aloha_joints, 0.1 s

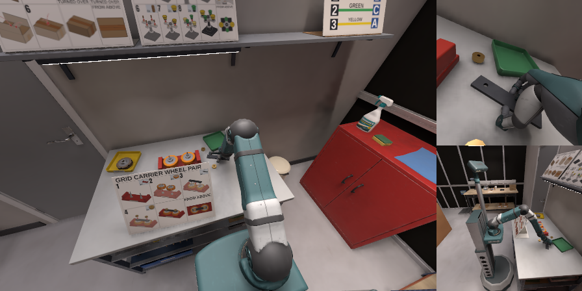R joints 6 55 96 -10 22, 688 -44 -5, 9 22 -97, 91 -41 0, 19, tips 17 22 106, 17 68 107, 6 43 74. Torso joints 686. Base. Camera 18 150 792, 69 -20 -69, -28 -96 0
[0.112, 0.952, 1.684, -0.173, 0.391, 0.20, 0.017, 0.022, 0.106, 0.017, 0.068, 0.107, 0.006, 0.043, 0.074, 0.686, 0.000, 0.000, 0.000]

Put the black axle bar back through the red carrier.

[0.113, 0.957, 1.683, -0.177, 0.390, 0.14, 0.017, 0.027, 0.105, 0.018, 0.063, 0.105, 0.006, 0.043, 0.071, 0.686, 0.000, 0.000, 0.000]
